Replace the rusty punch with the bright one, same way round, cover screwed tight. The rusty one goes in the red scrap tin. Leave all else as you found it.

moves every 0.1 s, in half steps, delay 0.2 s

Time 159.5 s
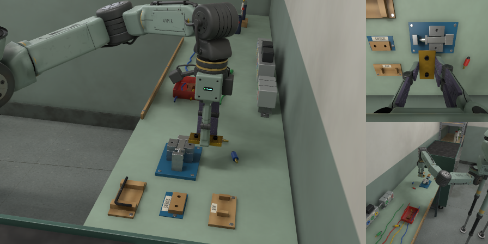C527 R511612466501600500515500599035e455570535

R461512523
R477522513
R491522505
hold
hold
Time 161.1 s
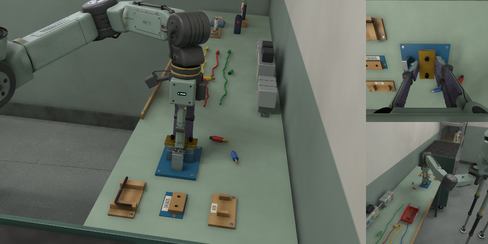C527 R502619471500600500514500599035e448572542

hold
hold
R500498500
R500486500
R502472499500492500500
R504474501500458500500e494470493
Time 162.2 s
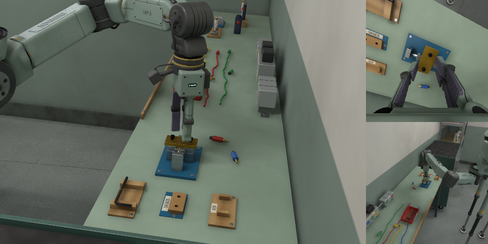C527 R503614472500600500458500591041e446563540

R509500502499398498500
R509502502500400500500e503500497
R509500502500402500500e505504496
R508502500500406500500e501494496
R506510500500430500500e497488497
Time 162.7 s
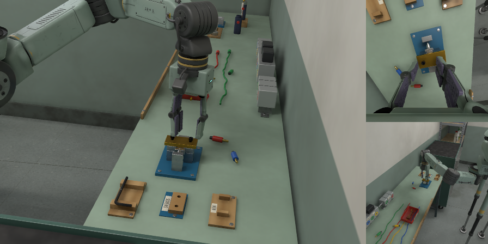C527 R506614472500600500402500519041e447562539

R502516501500462500500
R500512500500482500500
R500504500
hold
hold
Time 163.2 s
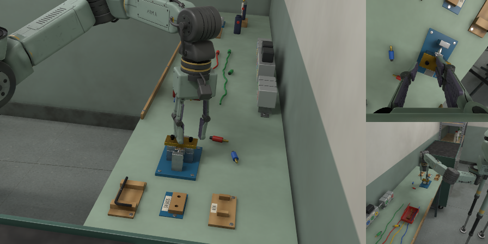C527 R507617472500600500404500473041e446560539

R500500500500502500466
hold
hold
hold
hold
hold
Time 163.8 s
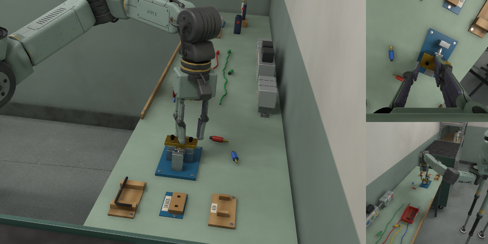C527 R507617472500600500403500474025e446561539

hold
hold
hold
hold
R502500499499526498500
R504500501499572498500
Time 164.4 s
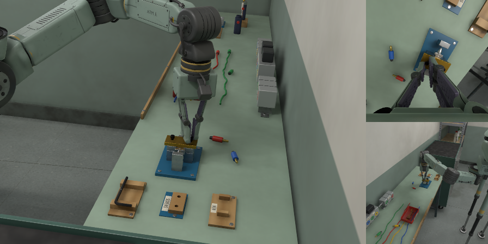C527 R507617472500600500403500474008e446561539

R506500500500604500500e514532505
R506500498500614500500
R505500496500614500500e515532500
R505500496500616500500
R505500495500618500500e515528496
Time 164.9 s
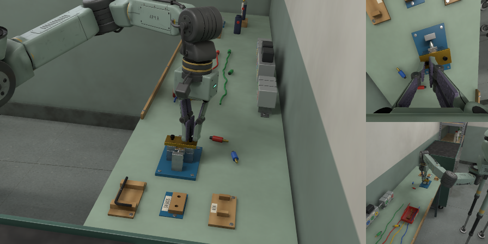C527 R508617472500600500419500559008e450569540

R502500493500618500500
R502500493500614500500e503494495
R500500494500618500500e501490496
R498500494500616500500e502504499
R496500495500616500500e498496501
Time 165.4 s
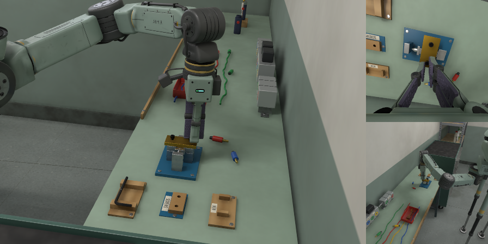C527 R509617470500600500515500599008e452572539

R496500495500616500500e500498500
R495500497500614500500e506512498
R495500497500618500500e498498501
R494500500500618500500e495496504
R494500500500616500500e497506505
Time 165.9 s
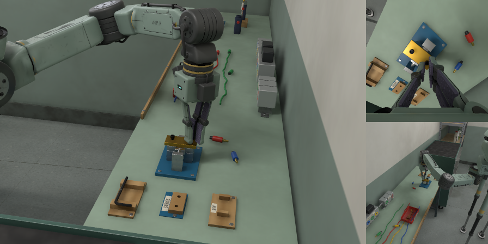C527 R508617469500600500598500522008e452572538

R494502502500616500500e495496504
R495502504500618500500e497500503
R495502504502618499500e497506505
R497502505500618500500e495496504
R498502507500616500500e497502503
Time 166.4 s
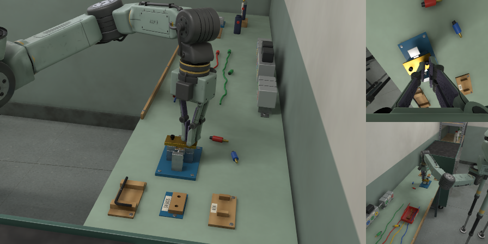C527 R506617469500600500572500431008e452573539

R500502506500614500500e495496504
R500502506500616500500e495496504
R502502506500590500500
R501502504500544500500
hold
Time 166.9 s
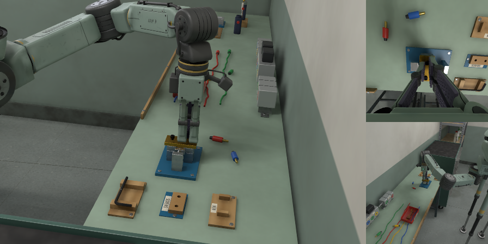C527 R506617471500600500479500402008e451573541

hold
R502502499502498499507
hold
hold
R500502500
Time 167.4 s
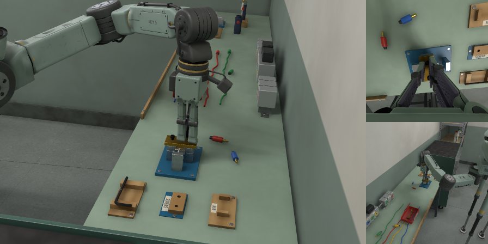C527 R506617471500600500474500403013e451574540

R499498498500492500500
R499498496500452500500e496484499
R499500496500408500500e491470498
R501500496500388500500
R502500493498382501500e492466494
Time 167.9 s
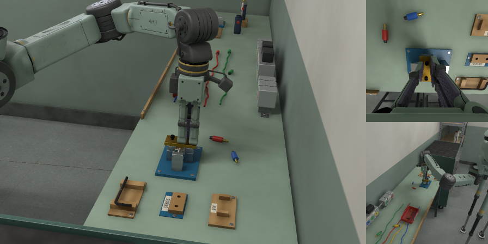C527 R506617470500600500509500400015e450570540

R504500493498384501500
R505498496500384500500e491462490
R505500496500384500500e496482495
R506500498500384500500
R506500498500384500500e503500497
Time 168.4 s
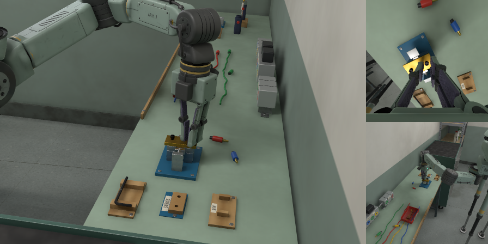C527 R507617469500600500592500462015e449563538

R506500500500382500500e504506499
R507500502500384500500
R505500505500384500500e501504502
R504500505500384500500
R504502505500384500500e501508504
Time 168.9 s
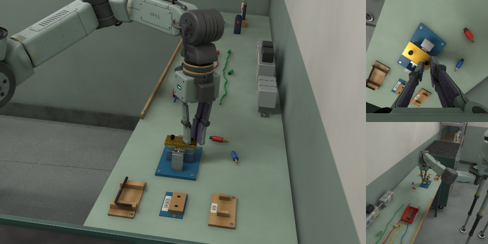C527 R509617469500600500569500572015e449563537

R502500506500382500500
R501500504500384500500e499502502
R500500506500386500500e499504502
R498500507500384500500
R496500507500384500500e495498504
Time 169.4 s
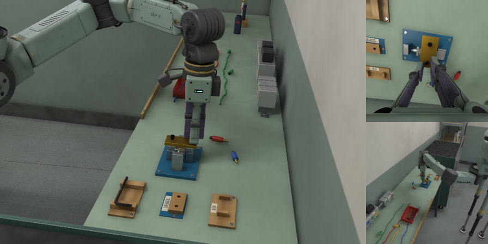C527 R509617471500600500478500598015e449563538

R495498504500382500500
R497500503500382500500e497504505
R495500504500384500500
R494502502500384500500
R494500500500392500500
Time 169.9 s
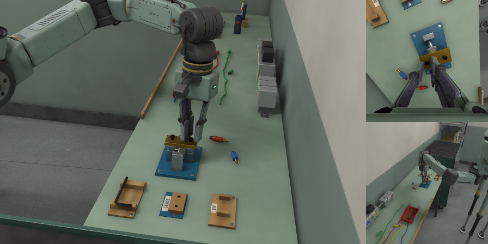C527 R508617472500600500403500526015e447562539

R496498499500434500500
R500500500500476500500
hold
R500500500
R500500500500502500493
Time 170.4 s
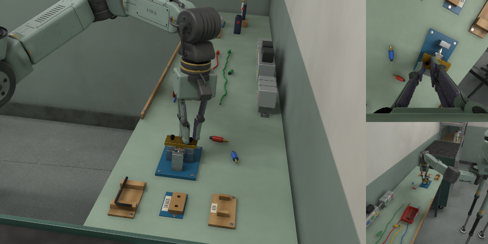C527 R507617472500600500404500474015e446558538

R500500500
hold
hold
R500500500499500498497
hold
R502500499500508500500
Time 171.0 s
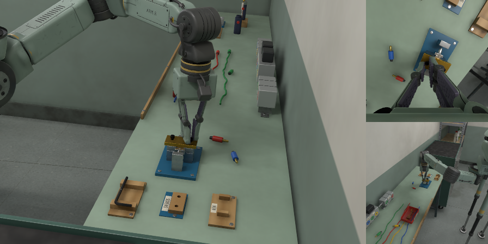C527 R507617472500600500403500474009e446558539

R504498499500548500500
R506498498500590500500e512528505
R506498498500612500500
R505498496500618500500e515536502
R505498496500616500500
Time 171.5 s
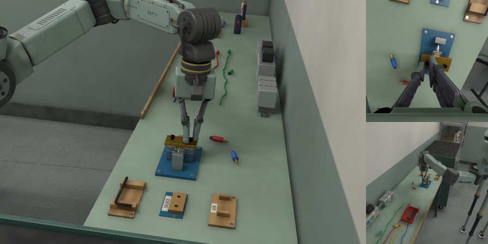C527 R508617472500600500402500519008e448564539

R505498495500618500500e515532500
R502498493500616500500
R502498493498616501500e512526499
R500498494498616501500e506512498
R498498494500616500500e499494498
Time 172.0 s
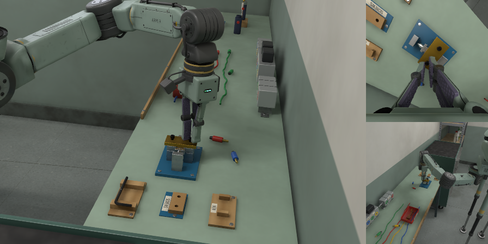C527 R509617471500600500483500599008e452573539

R498498492500618500500e503500497
R496498495500616500500e504508499
R495498495500616500500e498496501
R495498495500618500500e500498500
R493498498500618500500e500500500
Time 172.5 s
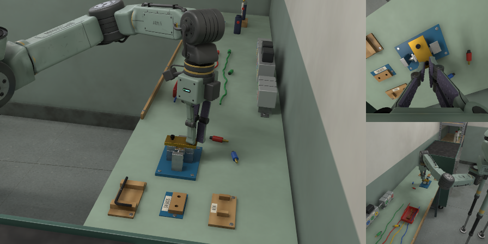C527 R508617469500600500572500570008e452573538

R494498500500616500500e496494501
R494498500500616500500e500502500
R494498502500616500500e497500503
R495498504500616500500e495494504
R495500504500618500500e497506505
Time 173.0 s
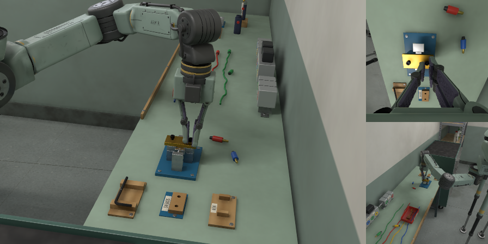C527 R507617469500600500595500468008e452573539

R497500505500618500500e495498504
R497500505500618500500e495496504
R500500506500614500500e497506505
R500500506500608500500e493492504
R501500504500570500500
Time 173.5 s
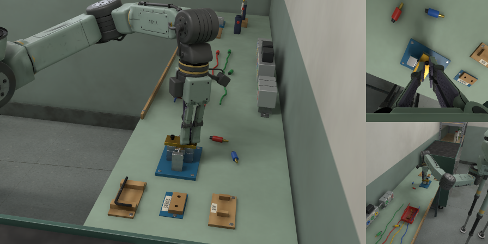C527 R506617470500600500515500401008e451573540

hold
R500500500500504500500
hold
R500500500500500500506
hold
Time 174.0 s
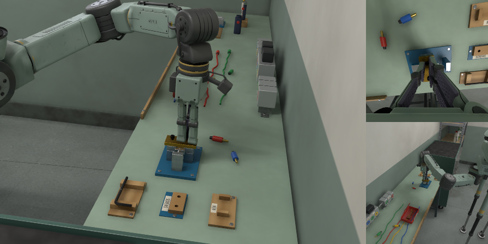C527 R506617471500600500474500403008e450572540

hold
hold
R500500500500492500500
R499500496500452500500e495480497
R500500494500408500500
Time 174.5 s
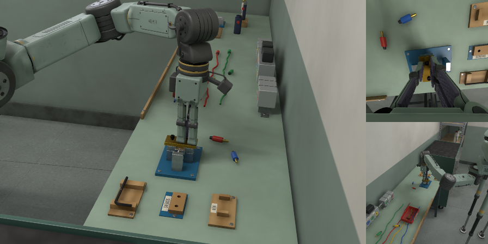C527 R506617471500600500476500403015e450572540

R500498494500388500500e492466494
R503500495500382500500e490460492
R503498495500384500500
R505498496500384500500e500488494
R505500496500384500500
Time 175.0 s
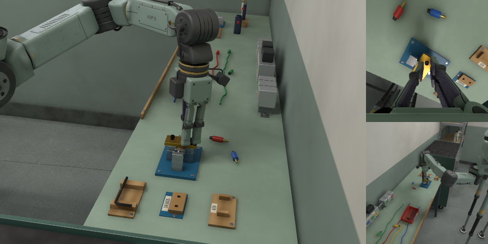C527 R506617470500600500559500419015e448563539

R506500498500384500500e506508498
R506500498500386500500
R506502500500384500500
R505500503500384500500e502500499
R505498503500384500500
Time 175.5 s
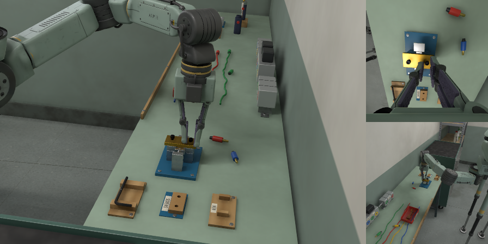C527 R508617469500600500599500515015e449562537

R505500505500386500500e502506501
R504500505500382500500
R502500506500384500500e499506502
R502500506500382500500
R500500506500384500500e497500503
